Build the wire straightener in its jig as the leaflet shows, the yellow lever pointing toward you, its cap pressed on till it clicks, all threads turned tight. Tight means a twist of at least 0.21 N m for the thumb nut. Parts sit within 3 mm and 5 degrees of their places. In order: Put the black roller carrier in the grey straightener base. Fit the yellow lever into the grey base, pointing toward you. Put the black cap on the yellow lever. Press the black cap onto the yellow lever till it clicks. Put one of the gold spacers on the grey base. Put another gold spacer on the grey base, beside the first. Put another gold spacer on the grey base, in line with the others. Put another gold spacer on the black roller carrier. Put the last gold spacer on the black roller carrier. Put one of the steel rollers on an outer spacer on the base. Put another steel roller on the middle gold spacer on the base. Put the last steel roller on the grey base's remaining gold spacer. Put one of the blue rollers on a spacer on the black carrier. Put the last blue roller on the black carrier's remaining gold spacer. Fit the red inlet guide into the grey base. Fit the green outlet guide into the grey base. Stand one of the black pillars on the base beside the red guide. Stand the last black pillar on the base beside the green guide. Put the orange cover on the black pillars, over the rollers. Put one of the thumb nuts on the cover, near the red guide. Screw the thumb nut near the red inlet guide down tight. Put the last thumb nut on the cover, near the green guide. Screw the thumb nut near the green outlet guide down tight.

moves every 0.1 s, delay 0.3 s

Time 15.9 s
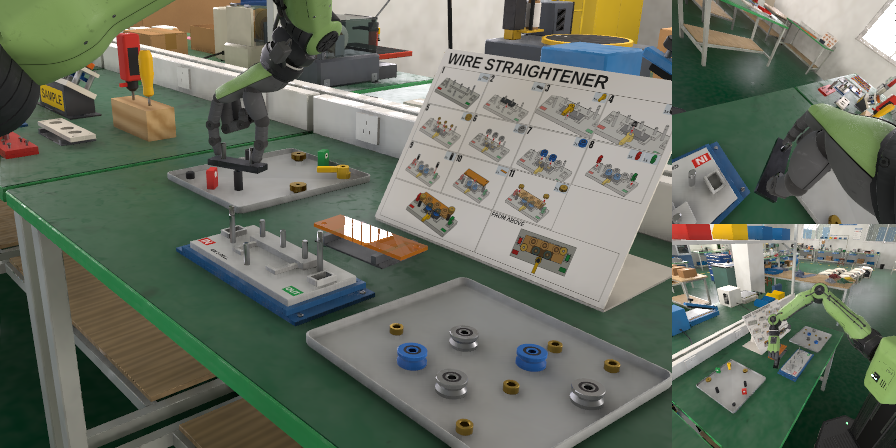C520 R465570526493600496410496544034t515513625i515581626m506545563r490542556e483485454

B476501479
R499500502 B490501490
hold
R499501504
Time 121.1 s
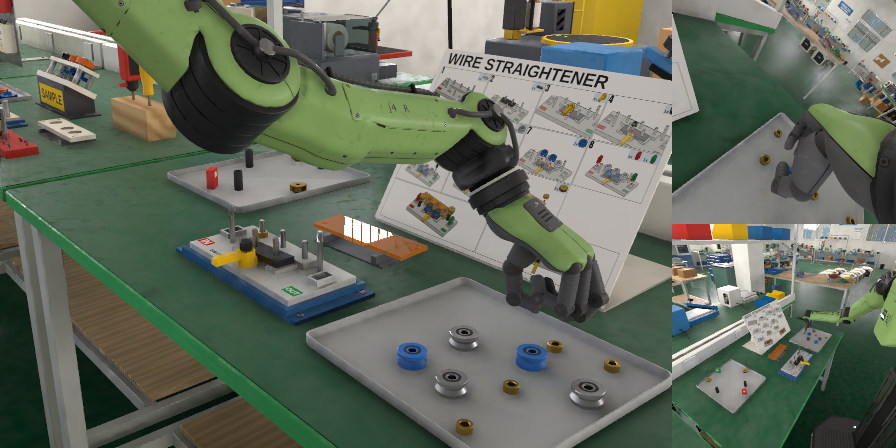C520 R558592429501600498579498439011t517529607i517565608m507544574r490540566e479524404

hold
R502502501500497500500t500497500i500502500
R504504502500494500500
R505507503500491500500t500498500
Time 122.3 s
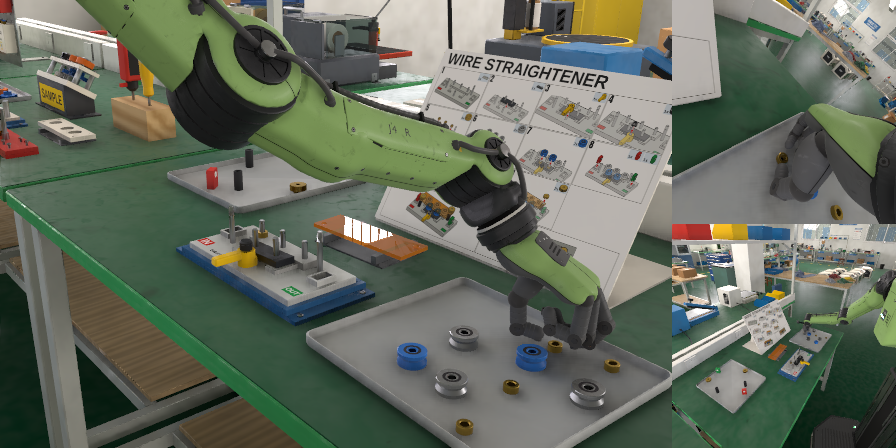C520 R562601430500600500590500456014t517526607i517567608m507544574r490540566e479524408

hold
Rt500505500i500495500
hold
Ri501495500
Ri501494500
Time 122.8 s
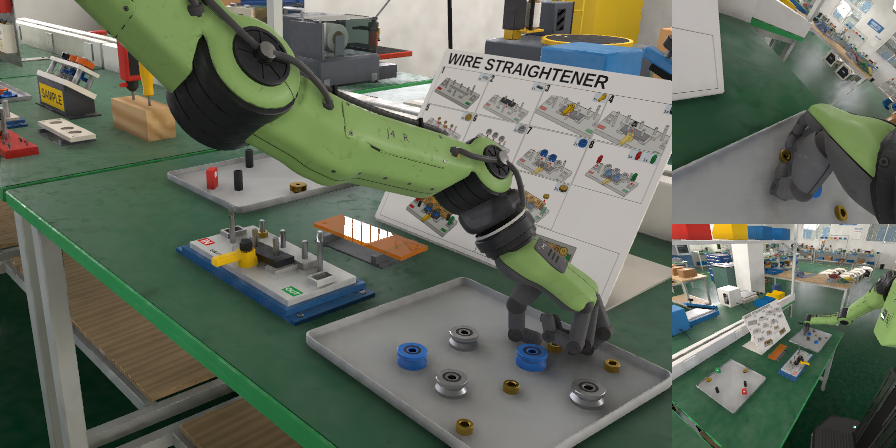C520 R561603430500600500590500457014t517526607i517567608m507544574r490540566e478525408

Rt501501500
Rt500502500i500494500
Rt500500499i500498499
Rt500503498i501496497m500500498r500500498
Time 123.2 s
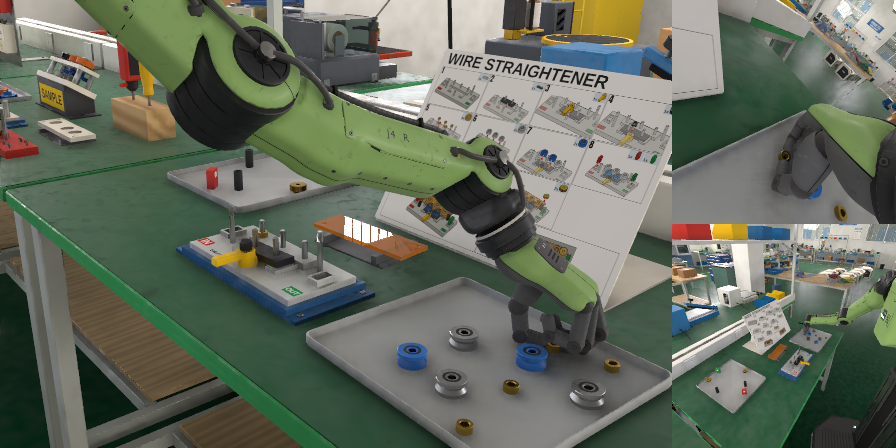C520 R561603430500600500590500457006t517531607i518560608m507544574r490540566e478525408

R500500500t501506496i502494495m500500497r500500497
Rt501507497i501494496m500500497r500500497
Rt500507497i501491496m500500497r500500497
Rm500500497r500500497
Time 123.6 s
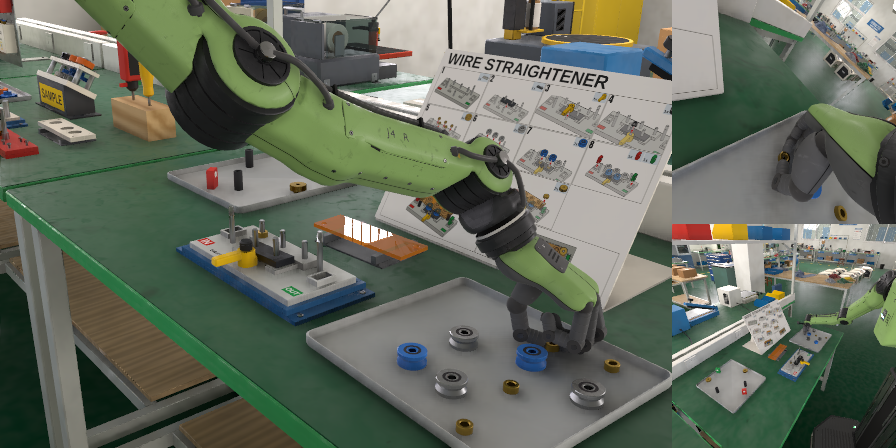C520 R561603430500600500590500457004t518532606i518558608m507544573r490540565e479525408

Rm500500497r500500497
Rm500500497r500500497
hold
R500498500i502491495m500500497r500501497
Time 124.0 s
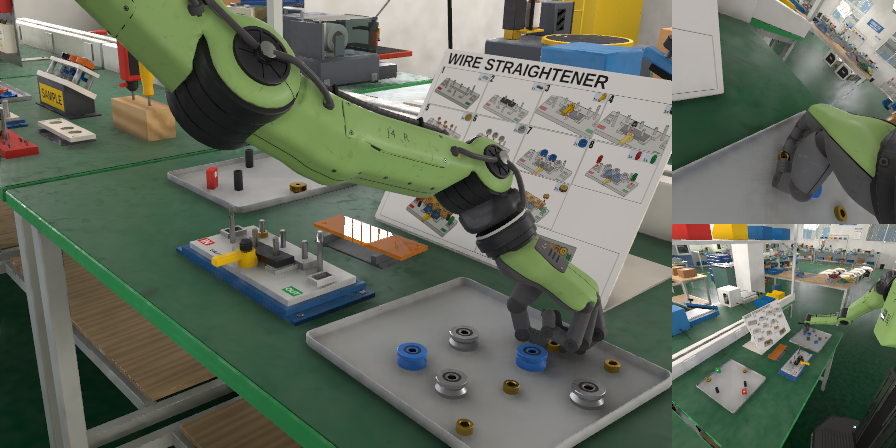C520 R561603430500600500590500457003t518533606i518559609m507544569r490540561e479525408

R500492500e500492500
R500484500m500500497e500483500
R499476500m500501498r500501499e500478498
R499472499e499478496
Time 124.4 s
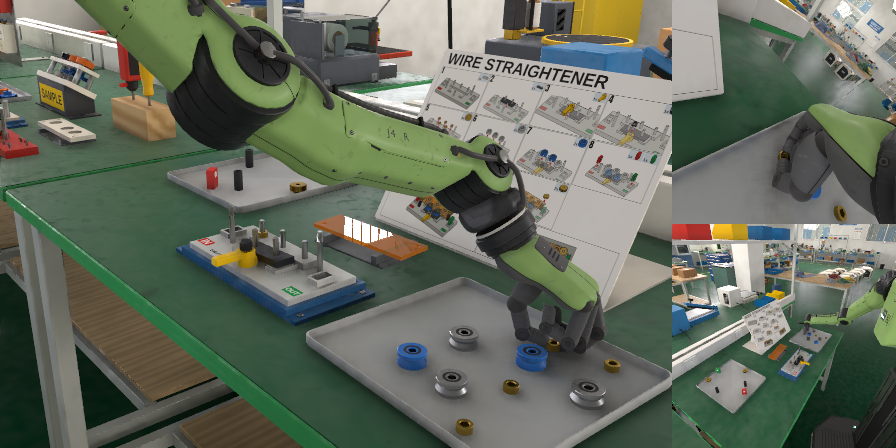C520 R561602430500600500590500457003t518533606i518559609m507544566r490541557e479525408

R499472499e500477496
R500475500m500500499r500502499e500477499
R500476500e500477500
R500477500e500477500
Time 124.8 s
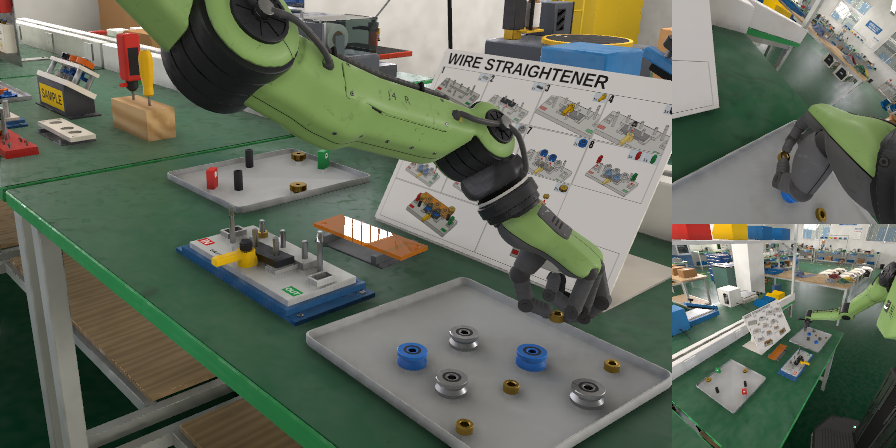C520 R561593430500600499590499457004t518533606i519559609m507545563r490542556e478516407

R500480500e500477502
R500487500e500482504
Re500492502
hold
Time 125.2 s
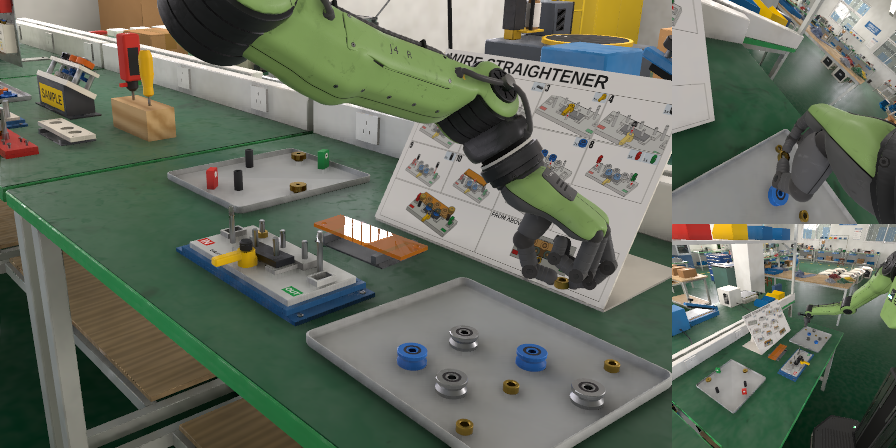C520 R561582430500600499590499457004t518533606i519559609m507545562r490544555e478506407

R500500501
hold
hold
R496491503499497499500
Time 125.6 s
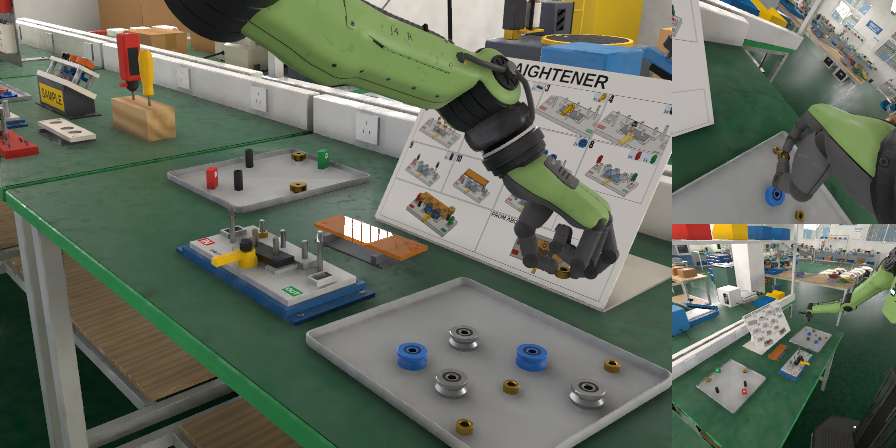C520 R561580430500600500590500457004t518533606i519559609m507545562r490544555e479502408

R491484508497493498500
R478487517498488498500
R467496525500485500500
R461502528501484501500
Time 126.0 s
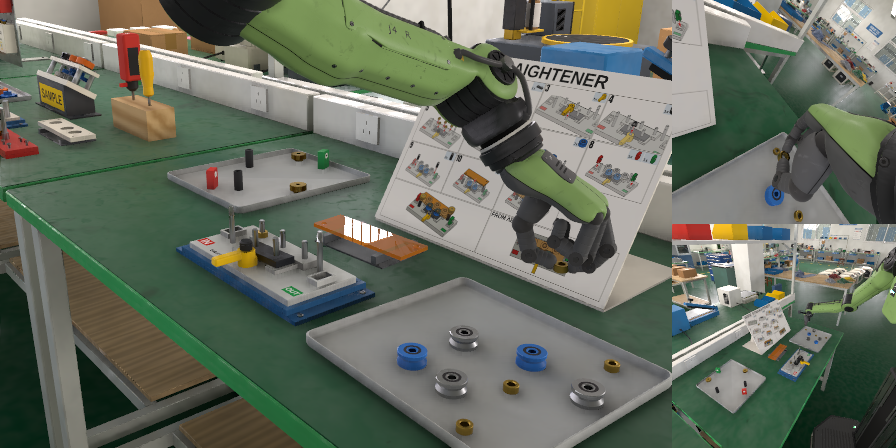C520 R560578431501600499591498459004t518533606i519559609m507545562r490544555e478502407

R462503528501483501500
R463504526501483501500
R464505526501483502500
R464505526501483502500
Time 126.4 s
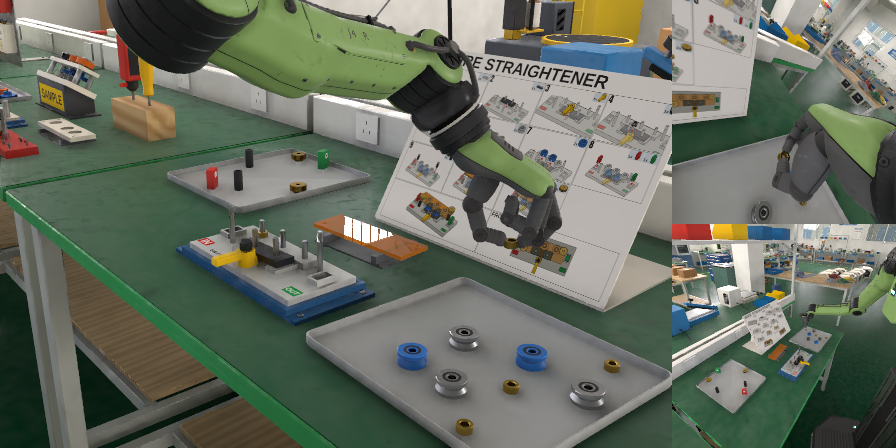C520 R548576441502600498598498480004t518533606i519559609m507545562r490544555e471506398

R463504526501483502500
R463504526501483501500
R463504526501483501500
R464504526500483501500
